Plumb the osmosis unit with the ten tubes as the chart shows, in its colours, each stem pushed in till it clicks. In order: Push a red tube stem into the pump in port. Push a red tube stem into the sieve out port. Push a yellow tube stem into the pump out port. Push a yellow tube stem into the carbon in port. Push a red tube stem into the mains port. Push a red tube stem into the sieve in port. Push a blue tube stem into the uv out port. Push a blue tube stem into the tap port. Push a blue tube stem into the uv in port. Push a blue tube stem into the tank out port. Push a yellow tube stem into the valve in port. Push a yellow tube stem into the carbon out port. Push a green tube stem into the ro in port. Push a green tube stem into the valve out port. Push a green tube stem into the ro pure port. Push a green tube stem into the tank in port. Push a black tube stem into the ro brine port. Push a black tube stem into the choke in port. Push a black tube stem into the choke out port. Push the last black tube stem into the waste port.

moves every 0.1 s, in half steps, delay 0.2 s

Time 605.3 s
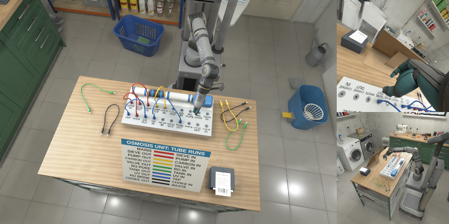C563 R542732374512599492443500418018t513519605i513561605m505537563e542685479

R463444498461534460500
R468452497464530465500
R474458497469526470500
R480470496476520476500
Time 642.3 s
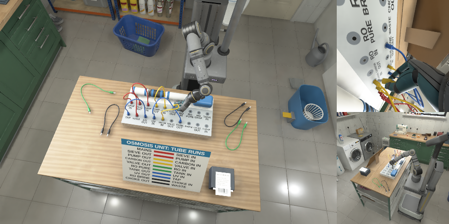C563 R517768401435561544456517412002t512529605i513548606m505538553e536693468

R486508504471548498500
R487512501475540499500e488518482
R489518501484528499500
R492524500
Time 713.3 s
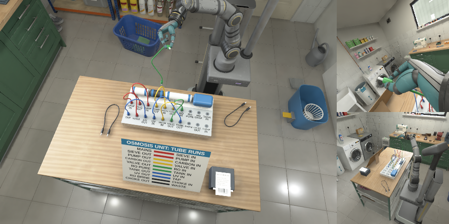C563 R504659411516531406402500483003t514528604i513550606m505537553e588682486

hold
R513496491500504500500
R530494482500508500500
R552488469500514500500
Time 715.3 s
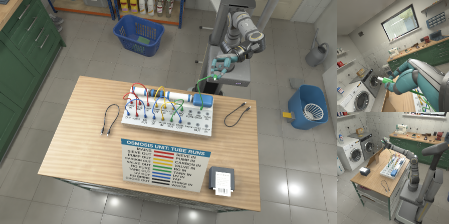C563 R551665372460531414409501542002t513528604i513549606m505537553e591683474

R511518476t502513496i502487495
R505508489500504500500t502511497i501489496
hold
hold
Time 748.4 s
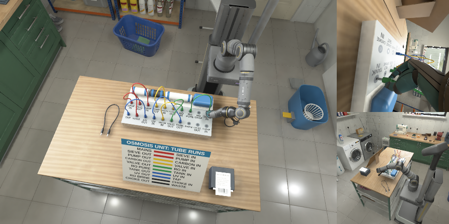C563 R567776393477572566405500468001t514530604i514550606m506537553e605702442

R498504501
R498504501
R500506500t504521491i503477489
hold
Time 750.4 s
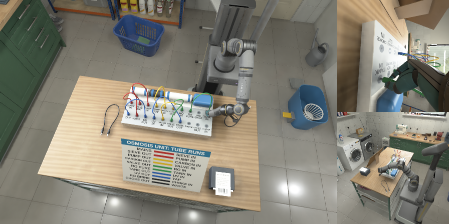C563 R567778394480579558405500467001t514530604i513549605m506537553e605698445

R501516498
R502518499
R504522501
R503524503
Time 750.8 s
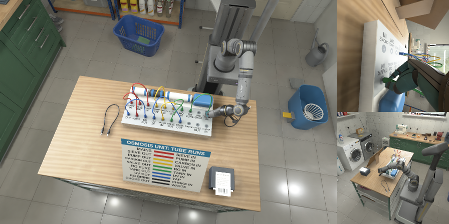C563 R567780394480579558405500467001t513530604i513550605m506537553e605699444

R501524504
R499524504t504527487i506472485
hold
hold
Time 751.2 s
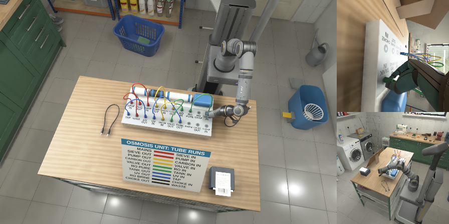C563 R567781395480579558405500468000t512531604i513550605m506537553e605700443

R501510496
hold
R502504492
R502498492
R500496492
hold
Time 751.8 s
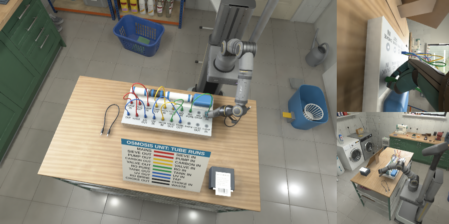C563 R567782395480579558405500468000t510533603i513548605m506538553e605700443

hold
Rt505525487i505474486
Rt504518492i503481491m500500502
Rt503501499i501497498m500498503
Rt502488501i498510500m500499505
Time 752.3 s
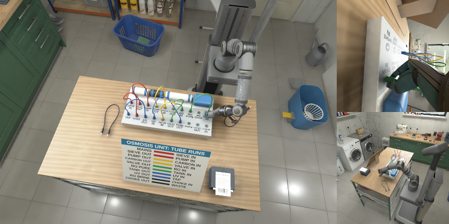C563 R567782395480579559405500468000t511533603i514548605m506537553e605700443

Rt502486501i498512500m499500506
Rt502486501i498512501m499501506
R500500500t500493500i499505500m500500503
Rt500498500i500501500m500500502
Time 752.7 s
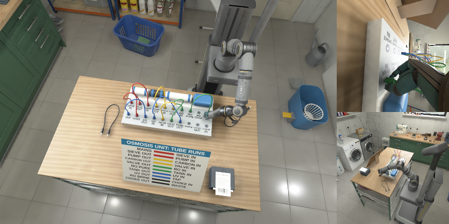C563 R567782394480579558405500467013t513522604i513558605m505536559e605700443

R500498500t500501500i500499500m500500502
R503488490496500499500
R506474479492498498500i500499500
R510458463485496496500
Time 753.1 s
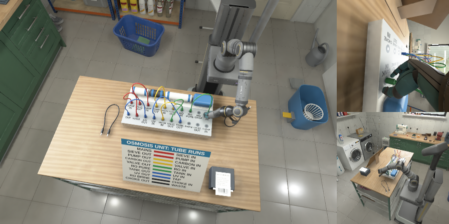C563 R567782394480579558405500467018t513518604i513561605m505536562e605700443

R513444454478498496500
R514434450464504494500
R515426448452510493500
R510424449444516490500
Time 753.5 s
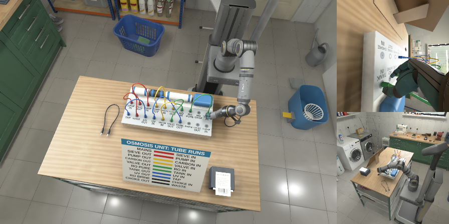C563 R569775388481585550406499466017t513518604i513561605m505536562e605697446

R504422449443518490500
R493422452441518489500
R481422457440518491500
R467422462440516491500
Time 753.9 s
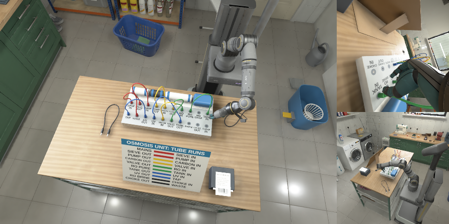C563 R571762377490597521403495476017t513518604i513560605m505536562e605692452

R458424465442518492500
R451426467442516492500
R449428469440518491500
R444432472440516491500
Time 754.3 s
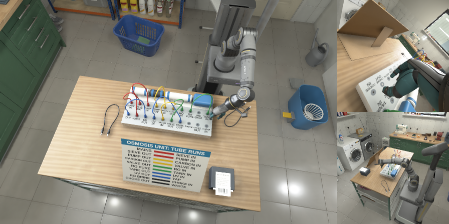C563 R566748369496599486401494489017t513518604i513560605m505536562e603688459

R438436476440518491500
R424444483446514491500
R409450491454514493500
R394464501460512493500
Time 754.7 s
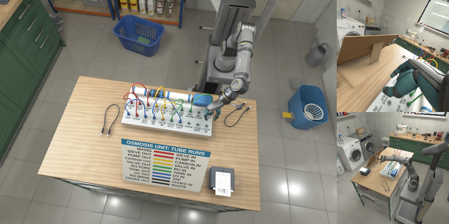C563 R556736363498588452400498501017t513518604i513560605m505536562e601685464

R385476511466510495500
R381486518468508495500
R382488519470508496500
R399492517474508497500
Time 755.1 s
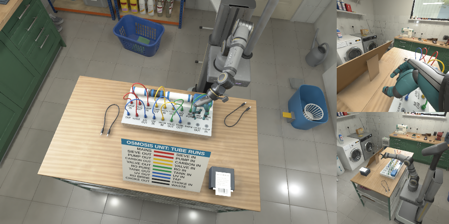C563 R538729363497574433400504508017t513518604i513560605m505536562e597685465

R421492513480506498500
R454496508487504501500
R478498504
hold
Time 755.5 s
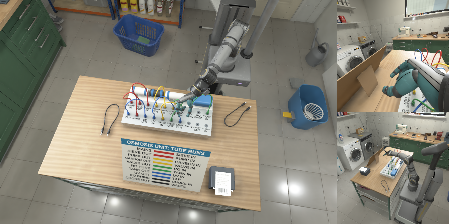C563 R521728365496563423401507511017t513518604i513560605m505536562e593686464

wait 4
R501500498
hold
hold
hold
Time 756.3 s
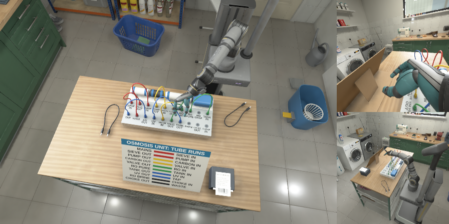C563 R519728365495562422401507512017t513518604i513560605m505536562e593686464

hold
B500496500
B500489500
B500479500
B500470500
B500461500
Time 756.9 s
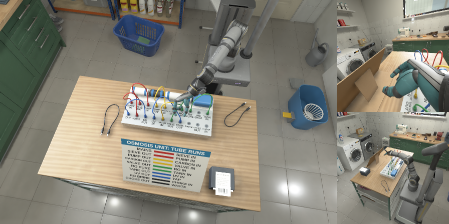C563 R517727366495562422401507512017t513518604i513560605m505536562e589686465

B500454500
B500446501
B500439501
B500433500
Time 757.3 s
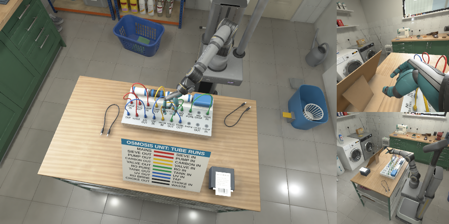C563 R501727368495562422401507512017t513518604i513560605m505536562e572686467

B500429500
B500426500
B500424501
B500423501
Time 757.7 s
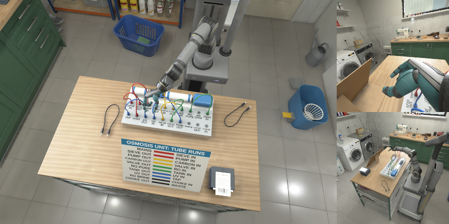C563 R475727372495562422401507512017t513518604i513560605m505536562e544686471

B500423501
B500424500
B500426500
B500430500
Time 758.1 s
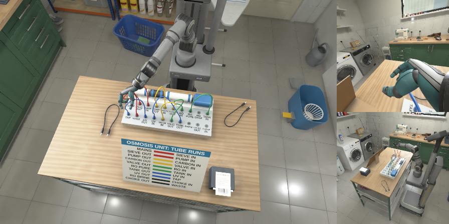C563 R445728376495562422401507512017t513518604i513560605m505536562e514686476

B500435500
B500441500
B500448501
B500455501
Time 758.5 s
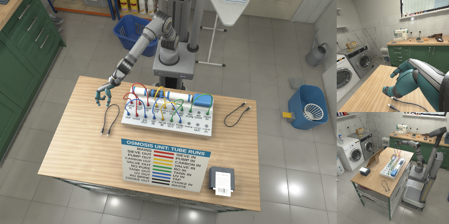C563 R418728381495562422401507512017t513518604i513560605m505536562e488686480

B500463500
B500472500
B500482500
B500491500
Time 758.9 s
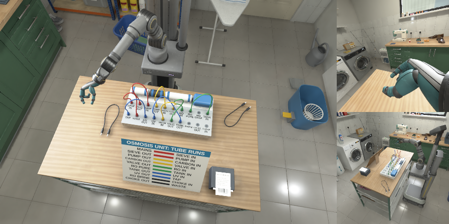C563 R401728383495562422401507511017t513518604i513560605m505536562e473686482

hold
hold
hold
hold
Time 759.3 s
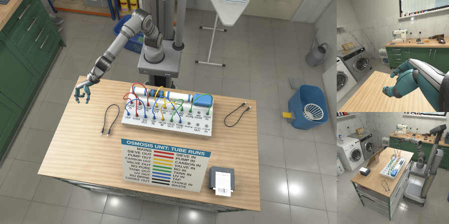C563 R398728383495562422401507511017t513518604i513560605m505536562e471686483

R500520500
R499544502
R499576502
R497598503
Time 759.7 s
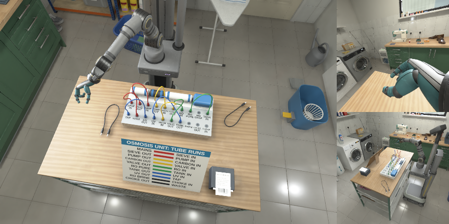C563 R398729384495562422401507512017t513518604i513560605m505536562e471687482

R499614502
R501620502
R506620502501500498500
R510620501
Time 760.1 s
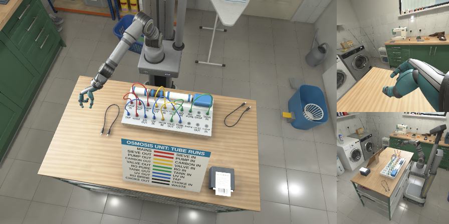C563 R398746384495562422401507511017t513518604i513560605m505536562e474690474

R516618501
R525614499
R530600498
R530584496e554570449
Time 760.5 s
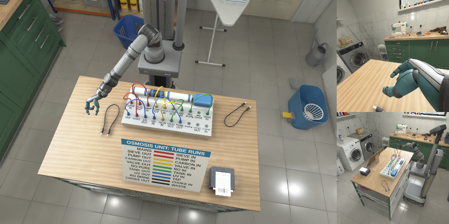C563 R400768384496562422401508511017t513518604i513560605m505536562e482701461

R526562495e543558464
R522546496e534544476
R513528498500502500500e518524488
hold
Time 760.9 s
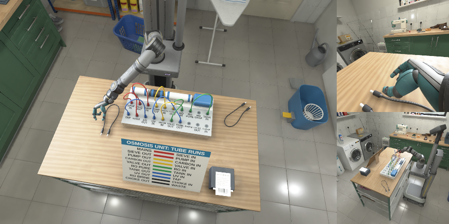C563 R405782383496562422401507511017t513518604i513560605m505536562e490712453

hold
hold
hold
hold
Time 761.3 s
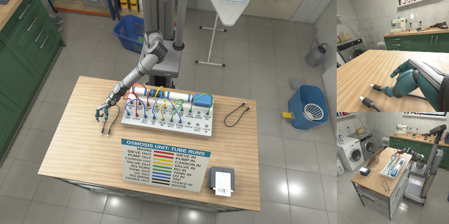C563 R406784383495562422401507512017t513518604i513560605m505536562e491713453

R498498501
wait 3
R499514475499500502500
R497528451499500504500
R496542441
R497542453
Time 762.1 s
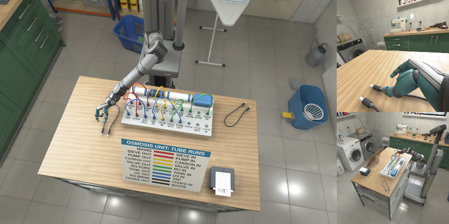C563 R406785381495562422401507512017t513518604i513560605m505536562e491716451

R498536470
R501528484
R502520492
R501516496
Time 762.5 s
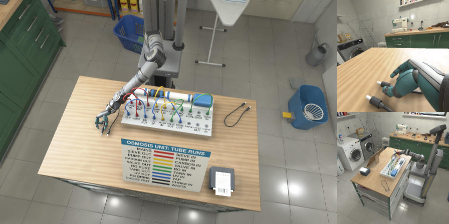C563 R406792373494562422401506512017t513518604i513560605m505536562e489724448

hold
hold
R502508499
hold
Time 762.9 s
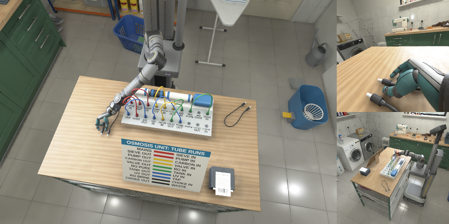C563 R406794373493561421401505512017t513518604i514560605m505536563e490726447

hold
Ri498500500
hold
Rt500504500i499496500
hold
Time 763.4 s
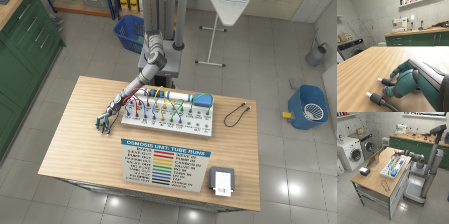C563 R406794373493561421401505512017t513518604i514560605m505536563e490726447

Rt500504500
Rt500504500i499495500
Rt500504500
R503508497i499494500
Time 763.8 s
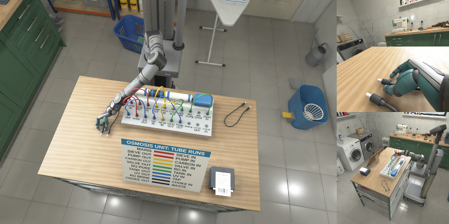C563 R406794373493561421401505512012t513523604i514559606m505536563e490726447

Rt499503500i499493499
Rt499504500i499492499
Rt500504500i500492499
Rt500504500i500493499
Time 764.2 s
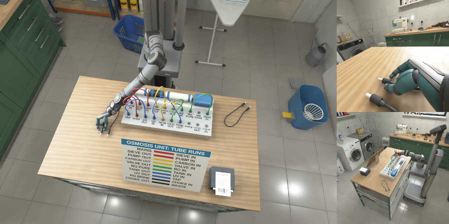C563 R406794373493561421401505512007t513527604i514556606m505536563e490726447

Rt500504500i500493499
Rt500502499i499495498
Rt501510496i501487495m500500498
Rt502518492i503479491m500500497
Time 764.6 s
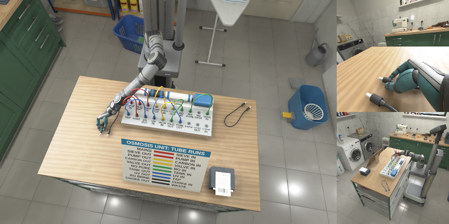C563 R406794373493561421401505512003t513529605i514553606m505536563e490726447

Rt502522490i503477490
Rt501521491m500500497
Rt501519492i499478490m500500497
hold
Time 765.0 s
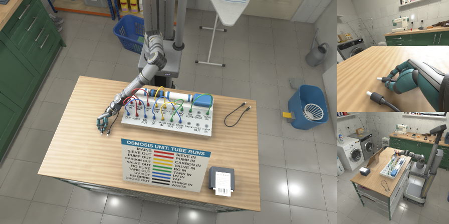C563 R406794373494561421401505512000t514531603i517551605m505537559e490726447

Rm500500497
hold
hold
Rt502513495i502485495m500500499
Rt500503499i500496499m500500501
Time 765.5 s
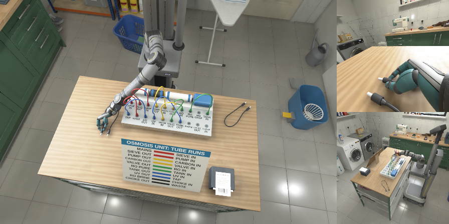C563 R406794373494561421401505512000t513531604i514551605m505537555e490726447

Rt500499500i500501500
Rt500499500i500502500
Rt500499500i500503500
Rt499498500i499504500
hold
